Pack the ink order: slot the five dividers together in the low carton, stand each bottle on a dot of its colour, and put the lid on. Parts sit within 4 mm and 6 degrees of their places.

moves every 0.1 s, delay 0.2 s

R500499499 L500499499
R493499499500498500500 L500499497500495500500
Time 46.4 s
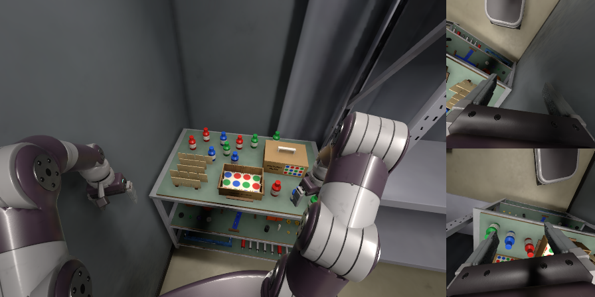C543 R578660351500600499403500477094e556549312 L406646341500600499403500476094e426546291

R482499501500495500500 L499499495500487500500
R467499502500491500500 L499500493500482500500
R452499502501487500500 L499500492500481500500
R444499500501484500500 L499499492501481500500
R443499499501483500500 L499499492501481500500
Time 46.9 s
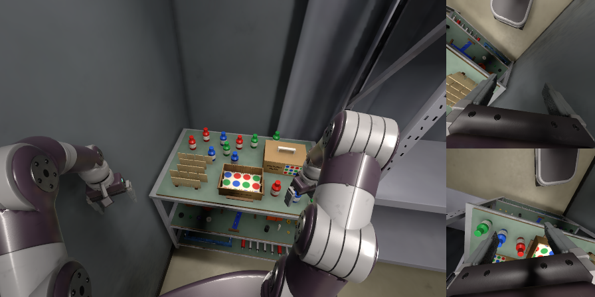C543 R567660352500600499406500467094e551548313 L406646340500600499410499457094e426546290

R453499498500486501500 L499499492500481500500
R467499497500490501500 L499499492500482500500
R482499498500494501500 L500499493500482500500
R493499499 L501499492500481500500
L501500492500481500500
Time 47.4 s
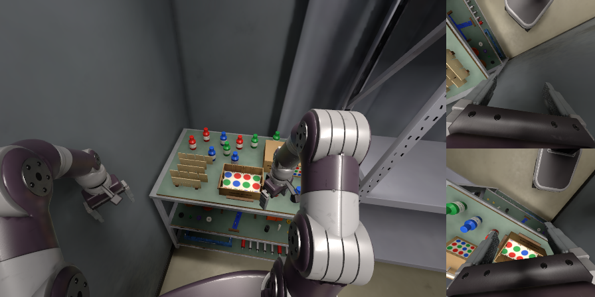C543 R544659352501600500416501445094e539546312 L406646336500600500430500428094e427544287

L500499493500481500500
L500499493500481499500
L500499492500482499500
L500499492500482500500
L500499493500481500500
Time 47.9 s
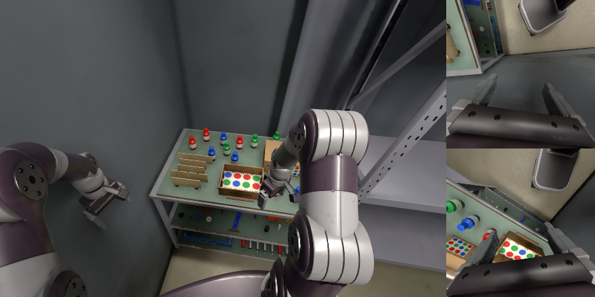C543 R543659352500600500417500444094e538546312 L406646333500600500461500408094e427543285

L500500493500481500500
L500500493500481500500
L500499492500482500500
L500499492500481500500
L500499493500482500500
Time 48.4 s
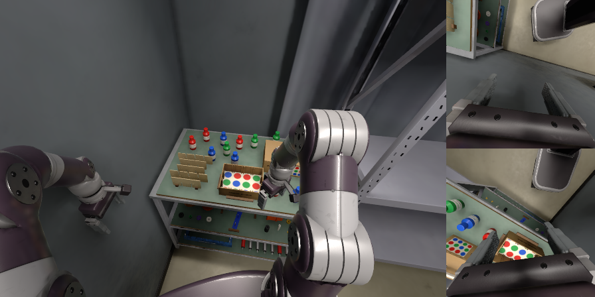C543 R543659352500600500417500444094e538546312 L405646329500600500495500400094e427542283

L500499493500483500500
L500499495500487500500
hold
hold
hold
